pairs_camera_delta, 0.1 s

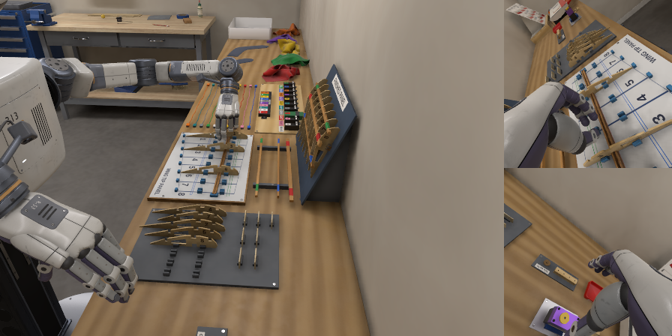R -221 145 481, -1 85 53, 100 4 -6, 96, tips 15 -12 123, 21 106 124, 4 106 125, -13 107 122, -28 104 102. L -99 -112 1219, -4 88 48, 6 -47 88, 10, tips 15 -34 124, 24 -60 126, 6 -59 125, -10 -40 66, -21 -39 59. Base. Camera 646, 1 -84 -54

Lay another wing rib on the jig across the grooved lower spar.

R: position x=+0 y=+0 z=+0 | L: position x=-6 y=+30 z=-48 rotation rx=-0.3 ry=+0.0 rz=+0.0 grip=+1 thumb thumb_x=+0 thumb_y=+0 thumb_z=+0 index index_x=+0 index_y=+0 index_z=+0 middle middle_x=+0 middle_y=+0 middle_z=+0 ring ring_x=+0 ring_y=+0 ring_z=+0 little little_x=+1 little_y=+0 little_z=+0 | base forward=+0 left=+0 turn_left=+0.0
